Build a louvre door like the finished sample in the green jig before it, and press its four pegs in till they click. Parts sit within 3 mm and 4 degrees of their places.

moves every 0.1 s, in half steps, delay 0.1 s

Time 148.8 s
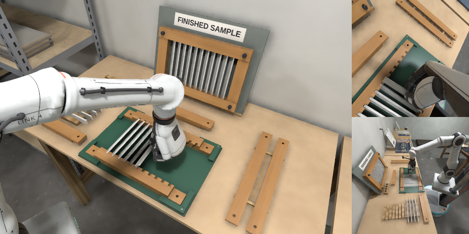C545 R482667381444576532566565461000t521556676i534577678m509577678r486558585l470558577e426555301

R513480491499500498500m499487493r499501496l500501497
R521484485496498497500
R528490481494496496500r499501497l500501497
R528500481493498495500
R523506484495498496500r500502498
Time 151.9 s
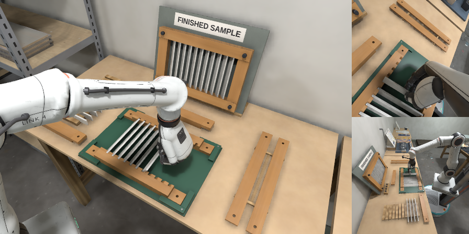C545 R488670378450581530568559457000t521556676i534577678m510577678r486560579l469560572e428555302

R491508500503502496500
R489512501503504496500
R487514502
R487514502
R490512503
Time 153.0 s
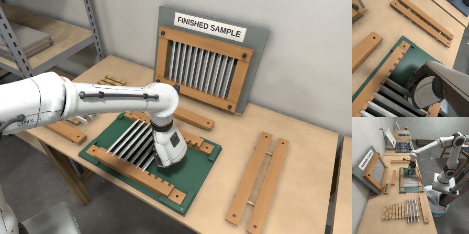C545 R485675379452581533569558457000t521556676i534577678m509578678r486560579l469560572e426555302

Rt500499500i500501500m500501500
Rt500499500i500502500m500502500
R499498498t500499500i500502500m500502500
Rt500498500i500503500m500503500
Rt500494500i500505500m500505500r500500504l501497503
Rt500493501r500498505l501496505
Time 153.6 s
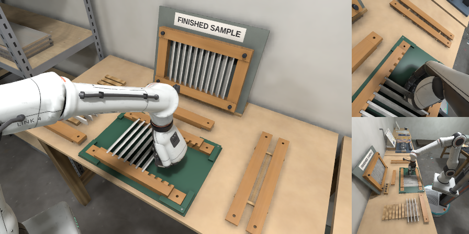C545 R485675379452581533569558457006t521553676i534581678m509581678r486560580l469559572e426555302

Rt500492501m500505500r500496506l501498508
Rt500492501r500498508l500499506
Rt500491501m499505501
Rt500492502m499505502r500501505l500500502
Rr500500503l501500503
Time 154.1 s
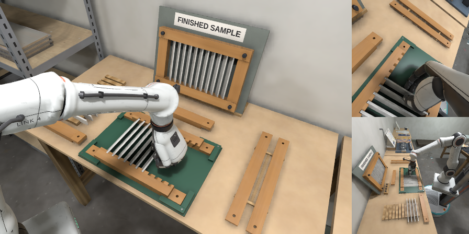C545 R485674379452581533569558457016t522547676i534584678m509584677r486557591l469556581e426555302

Rt499496502m500504502r500500503
Rt500503500
R499502498t500505499
R500498496t500505499m501503502
R505490493
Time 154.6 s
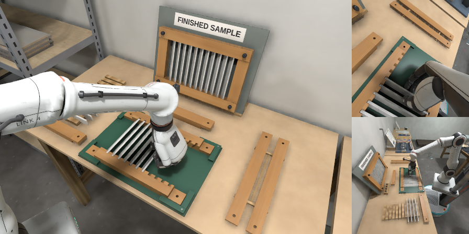C545 R485674379452582532569558457017t521546677i534584678m508585678r486557594l470556584e426555301

R514480488t500503500
R519476488503500501500t500501500m500499499
R515478490m500498499
R510486493m500498499
R504492495
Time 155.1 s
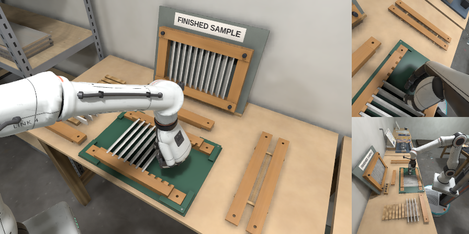C545 R488670377452581534569559457015t521548677i534584678m509586678r486557594l470556584e426555300

hold
hold
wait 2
R496494502500498500500t500503500i500497500m500496500
R490486507499496498500t500504499i499498500m500498499r500500499
R474482520499488494500t501509497i499496499m499495498r500500497l500500498
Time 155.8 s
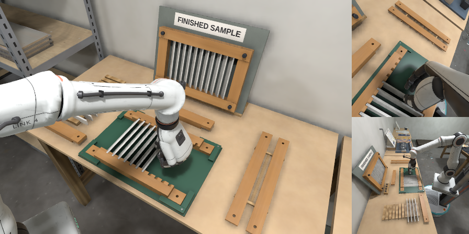C545 R488669377451581533569559458012t522550677i534583678m509583678r486557594l470556584e425554300

R457482535498478492500t500502500i500499500m500498500r499500500l500500501
R437488552496468488500t500504499i500497499m500497499r500500499l500500499
R421490565497460486500t500507498i499496499m500496499r500500496l501501496
R413494571498458483500t499497501i500501501m500501501r500500501l501500501
R413496571498458483500l500500502
